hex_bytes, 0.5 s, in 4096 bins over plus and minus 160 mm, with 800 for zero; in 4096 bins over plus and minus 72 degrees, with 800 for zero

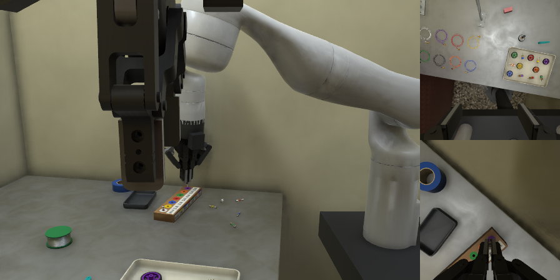R -60 306 923, -7 99 12, 87 0 49, 4. L -35 61 239, 0 100 0, 1 0 100, 85. Camera 368, 0 23 97, 100 0 0

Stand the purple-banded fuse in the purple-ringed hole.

80A81681B800800800FE4801803800800800800000
